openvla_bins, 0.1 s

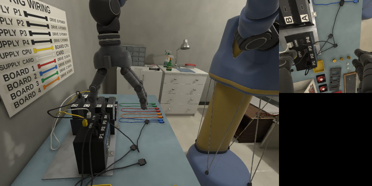R -71 30 415, 6 93 37, 99 -2 -12, 152, tips 0 -89 177, 15 87 178, -15 86 178. Base. Camera 1231, 7 -91 -41

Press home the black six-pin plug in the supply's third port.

125 125 127 123 132 131 221 128 129 128 128 126 128 128 126 128 128 128 128
